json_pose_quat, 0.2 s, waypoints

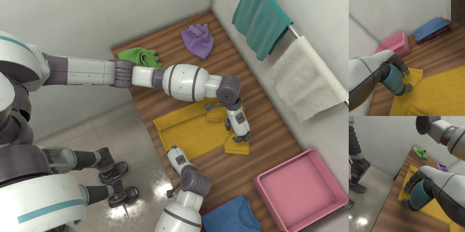R 405 -139 35, 0 4 -100, 5 100 4, 29, tips 21 34 153, 30 83 155, 6 83 154. L 686 -135 83, 0 -2 -100, -19 98 -2, 31, tips 21 -32 153, 30 -84 154, 6 -84 154. Base. Camera 328 -289 1148, 14 30 -94, 90 -43 0
{"right": {"position": [0.405, -0.139, 0.035], "rotation": [0.001, -0.027, -0.999, -0.020], "gripper": 0.029, "thumb": [0.021, 0.034, 0.153], "index": [0.030, 0.083, 0.155], "middle": [0.006, 0.083, 0.154]}, "left": {"position": [0.686, -0.135, 0.083], "rotation": [0.000, 0.097, -0.995, 0.009], "gripper": 0.031, "thumb": [0.021, -0.032, 0.153], "index": [0.030, -0.084, 0.154], "middle": [0.006, -0.084, 0.154]}, "base": [0.000, 0.000, 0.000]}

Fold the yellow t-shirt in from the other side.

{"right": {"position": [0.404, -0.140, 0.034], "rotation": [0.002, -0.027, -0.999, -0.020], "thumb": [0.022, 0.034, 0.153], "index": [0.030, 0.082, 0.155]}, "left": {"position": [0.694, -0.163, 0.071], "rotation": [-0.003, 0.102, -0.995, 0.012], "thumb": [0.022, -0.032, 0.153], "index": [0.030, -0.083, 0.155], "middle": [0.006, -0.083, 0.154]}}
